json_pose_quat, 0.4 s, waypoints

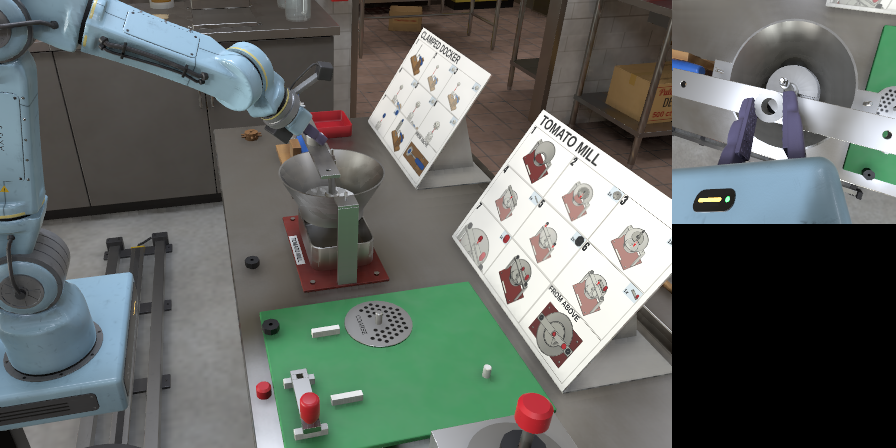R 562 49 246, 67 28 -69, 38 -92 -1, 27. Base. Camera 381 -883 660, 19 83 -53, 98 -22 0
{"arm": {"position": [0.562, 0.049, 0.246], "rotation": [0.080, -0.902, -0.179, -0.385], "gripper": 0.027}, "base": [0.000, 0.000, 0.000]}

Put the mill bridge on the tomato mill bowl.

{"arm": {"position": [0.587, 0.049, 0.242], "rotation": [0.078, -0.901, -0.177, -0.387], "gripper": 0.018}}
